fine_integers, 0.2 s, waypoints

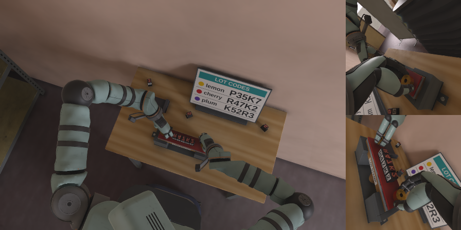R 387 -84 961, -1 0 -100, 84 54 -1, 22, tips 11 22 104, 20 57 105, 6 56 105. L 389 91 963, 0 0 -100, 41 91 0, 21, tips 14 -22 104, 20 -56 105, 5 -56 105. Base. Camera 101 -63 2256, 27 10 -96, 32 -95 -1
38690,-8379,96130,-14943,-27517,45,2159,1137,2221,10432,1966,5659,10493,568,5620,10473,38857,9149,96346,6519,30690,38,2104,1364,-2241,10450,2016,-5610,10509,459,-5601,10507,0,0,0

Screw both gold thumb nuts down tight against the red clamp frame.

38783,-8304,96181,-20676,-23575,-84,697,1409,3425,10144,1888,5080,10338,552,5131,10313,38912,8993,96403,12885,28614,20,613,1280,-3533,10061,1903,-5265,10441,462,-5071,10319,-4,-13,-3
